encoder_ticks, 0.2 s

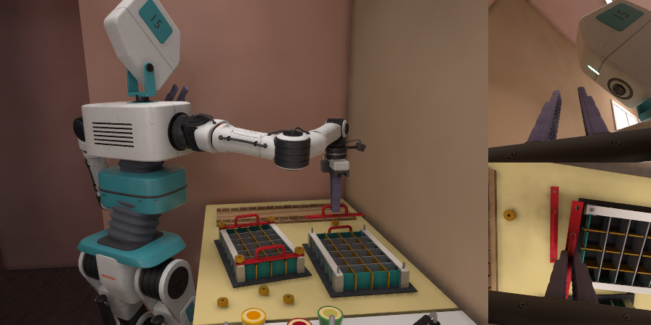R joints 112 103 -108 102 -95 94 57, 304 -576 943, 1 -1 -100, -85 -53 0, 8. L joints 13 11 -31 139 -49 33 -52, 233 -27 1330, -14 -65 74, -92 36 14, 30. Torso joints 383. Base. Camera -838 -883 1347, 85 48 -21, 48 -87 -3
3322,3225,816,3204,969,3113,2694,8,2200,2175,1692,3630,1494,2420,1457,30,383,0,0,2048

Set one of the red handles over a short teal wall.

3313,3271,823,3198,954,3108,2631,0,2198,2174,1693,3629,1495,2421,1455,30,383,0,0,2048
